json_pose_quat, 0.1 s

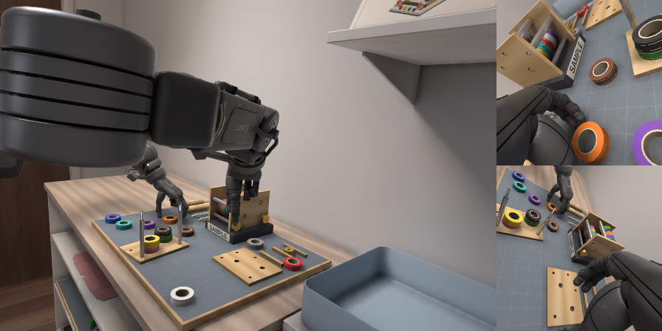R 410 -323 191, 0 0 -100, 62 78 0, 53, tips 12 6 105, 20 72 105, 6 72 105, -8 34 55, -18 33 50. L 507 85 39, 0 0 -100, -60 80 0, 53, tips 13 -6 105, 20 -71 105, 5 -72 105, -8 -34 55, -18 -33 50. Base. Camera 19 -768 401, 67 71 -20, 73 -68 6
{"right": {"position": [0.410, -0.323, 0.191], "rotation": [0.000, 0.328, 0.945, -0.001], "gripper": 0.053, "thumb": [0.012, 0.006, 0.105], "index": [0.020, 0.072, 0.105], "middle": [0.006, 0.072, 0.105], "ring": [-0.008, 0.034, 0.055], "little": [-0.018, 0.033, 0.050]}, "left": {"position": [0.507, 0.085, 0.039], "rotation": [0.000, 0.316, -0.949, 0.001], "gripper": 0.053, "thumb": [0.013, -0.006, 0.105], "index": [0.020, -0.071, 0.105], "middle": [0.005, -0.072, 0.105], "ring": [-0.008, -0.034, 0.055], "little": [-0.018, -0.033, 0.050]}, "base": [0.000, 0.000, 0.000]}

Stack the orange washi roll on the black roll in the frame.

{"right": {"thumb": [0.013, 0.006, 0.105]}, "left": {"position": [0.507, 0.084, 0.033], "rotation": [-0.001, 0.316, -0.949, 0.001], "index": [0.020, -0.072, 0.105], "little": [-0.018, -0.033, 0.049]}}
